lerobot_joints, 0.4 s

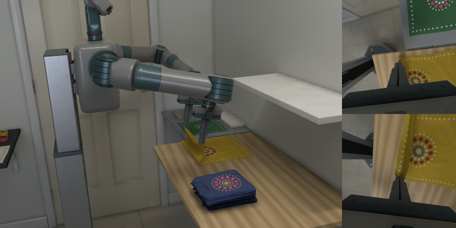R joints 80 29 -100 106 -91 80 -13, 497 -102 111, -21 0 -98, 98 1 -21, 2. L joints 82 35 -103 109 89 -79 -17, 497 156 112, -20 0 -98, 98 0 -20, 2. Torso joints 779. Base. Camera -31 -1631 764, 23 92 -30, 97 -26 -5
{"right_j1.pos": 80.4, "right_j2.pos": 29.0, "right_j3.pos": -100.5, "right_j4.pos": 106.3, "right_j5.pos": -91.0, "right_j6.pos": 80.2, "right_j7.pos": -13.1, "right_grip.pos": 1, "left_j1.pos": 82.4, "left_j2.pos": 35.4, "left_j3.pos": -103.1, "left_j4.pos": 108.9, "left_j5.pos": 89.4, "left_j6.pos": -78.7, "left_j7.pos": -16.7, "left_grip.pos": 1, "t1.pos": 779.3, "forward.pos": 0.0, "left.pos": 0.0, "turn_left.pos": 0.0}

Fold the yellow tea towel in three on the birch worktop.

{"right_j1.pos": 80.1, "right_j2.pos": 29.8, "right_j3.pos": -100.7, "right_j4.pos": 110.8, "right_j5.pos": -92.0, "right_j6.pos": 80.2, "right_j7.pos": -9.3, "right_grip.pos": 0, "left_j1.pos": 82.0, "left_j2.pos": 36.5, "left_j3.pos": -103.3, "left_j4.pos": 113.3, "left_j5.pos": 88.4, "left_j6.pos": -78.7, "left_j7.pos": -13.2, "left_grip.pos": 0, "t1.pos": 779.3, "forward.pos": 0.1, "left.pos": -0.1, "turn_left.pos": 0.0}
